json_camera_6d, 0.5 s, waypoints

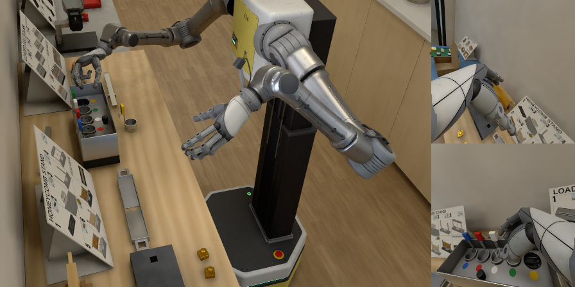R -473 -219 1831, 8 99 -15, -97 4 -26, 31, tips 15 27 135, 26 74 136, 7 74 136, -11 43 71. L -57 -29 1220, -85 31 43, 12 -67 73, 104, tips 9 10 133, 25 -112 135, 6 -113 135, -11 -113 131. Base. Camera 1267, 6 -76 -65
{"right": {"position": [-0.473, -0.219, 1.831], "rotation": [0.246, -0.163, -0.956, -0.966, 0.039, -0.255], "gripper": 0.031, "thumb": [0.015, 0.027, 0.135], "index": [0.026, 0.074, 0.136], "middle": [0.007, 0.074, 0.136], "ring": [-0.011, 0.043, 0.071]}, "left": {"position": [-0.057, -0.029, 1.220], "rotation": [-0.514, -0.671, -0.535, 0.124, -0.675, 0.727], "gripper": 0.104, "thumb": [0.009, 0.010, 0.133], "index": [0.025, -0.112, 0.135], "middle": [0.006, -0.113, 0.135], "ring": [-0.011, -0.113, 0.131]}, "base": [0.000, 0.000, 0.000]}

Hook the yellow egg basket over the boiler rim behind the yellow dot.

{"right": {"position": [-0.358, -0.171, 1.888], "rotation": [0.293, -0.183, -0.939, -0.955, -0.095, -0.279], "gripper": 0.031, "thumb": [0.014, 0.027, 0.135], "index": [0.026, 0.074, 0.136], "middle": [0.007, 0.073, 0.136], "ring": [-0.011, 0.043, 0.071]}, "left": {"position": [-0.056, -0.029, 1.219], "rotation": [-0.514, -0.671, -0.534, 0.124, -0.674, 0.728], "gripper": 0.104, "thumb": [0.009, 0.010, 0.133], "index": [0.025, -0.112, 0.135], "middle": [0.006, -0.113, 0.135], "ring": [-0.011, -0.113, 0.131]}, "base": [0.000, 0.000, 0.000]}
